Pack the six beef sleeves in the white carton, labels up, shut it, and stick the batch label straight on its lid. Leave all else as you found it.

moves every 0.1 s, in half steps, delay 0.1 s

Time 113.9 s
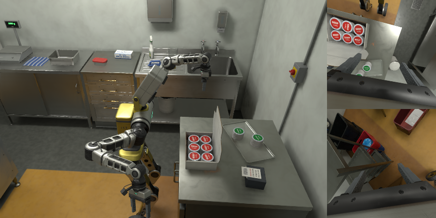C536 R476787417505587450423535553089e410741480 L575730630500600500506500600110e513699659

R500498502 L497500504
hold
hold
hold
hold
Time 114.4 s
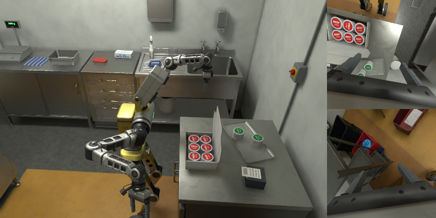C536 R476787418505587450424535554089e410741480 L575730629500600500507500600110e514699660

hold
hold
R527502519505496489460 L500500500500500500460
R557502541509492479460 L500500500500500500460
R590496561516488464460 L500500500500500500460
R612490573520482453500 L500500496500502500462
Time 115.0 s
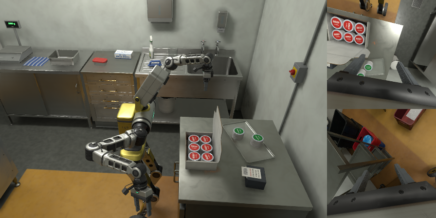C536 R484787423515588455426541553048e410744479 L575730629500600500507500600070e514699660

R622482576523478445500e504556483 L498500470497510494500e504504503
R622474572523476439500e506566483 L499502440493520489500e513512506
R619466568520472437500e508566485 L506502415486536482500e517514504
R617460566518470437500e516562484 L516502399479550476500e518512500
R617452564516468438500e527560476 L522504403473556477500e520516502
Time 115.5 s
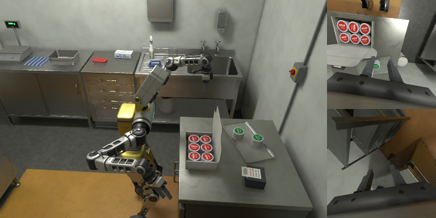C536 R515780442566572480443566549048e413759475 L576731615509599492527506596036e517701660

R617446564513464440500e540556469 L526506414469558480500e525524507
R617444566508462449500e557544459 L527508426464558482500e532534514
R615442566503460457500e576528448 L528506434460556485500e536542518
R611444569499456472500e594506442 L529508442460554483500e538548517
R609448567494456485500e610486442 L530510450459554481500
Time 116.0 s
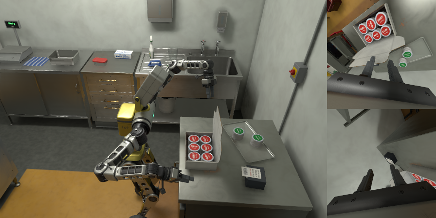C536 R546766460593535514462584540048e430768463 L583732594512589455573522565036e526711663

R607454569486454500500e628464444 L527512458463554476500e544564515
R603458570479454513500 L529514470468554472500e543568507
R600466572475454525500 L530522482474554467500e536564502
R598468573472456534500 L527526491478552466500e530554498
R592476573469458540500 L523530503482544472500e522546499
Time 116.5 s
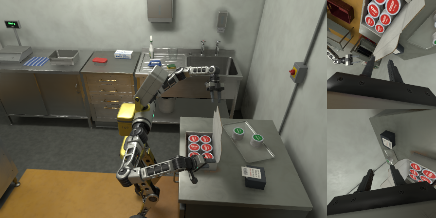C536 R573755479576548544444582506048e470753454 L590736586502570428598512515036e536727664

R586484574467460542500 L516530512487532479500
R576494575467466542500 L509520511495518489500
R568502574469472542500
R558514577471476540500 L498500500500500498500
R551526584476478535500
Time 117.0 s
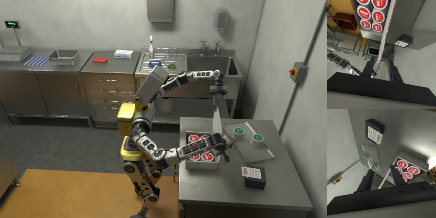C536 R594753498534583544422551464048e512734475 L594741588495564424600500494036e538732665

R545536585480482531500 L500500502500500500500
R533534571485488524500
R520528550490494515500
R509514523495498507500
R503506506
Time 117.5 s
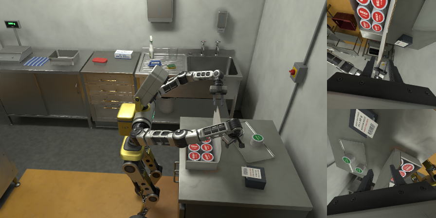C536 R602760516509594534419527448048e529732500 L593741588496564423600500494036e538732665

hold
R500500500
hold
hold
R498518500 L498512484
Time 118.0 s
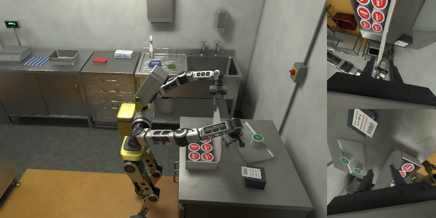C536 R602761516509594533419526448048e529732500 L593741588496564423600500494036e538732665

R498536498 L496526468
R496546497 L497536456
R494544497 L497536458
R490536499 L497530462
R490526499 L498524470
